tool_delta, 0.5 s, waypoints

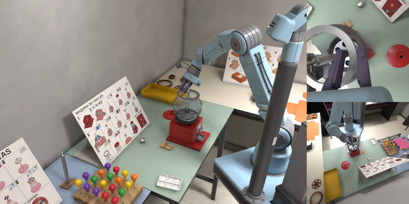R 144 654 1257, -56 76 -33, -51 0 86, 22. Base. Camera 918, 0 50 86, 100 0 0

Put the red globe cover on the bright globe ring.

R508527469500500500516 B500500500
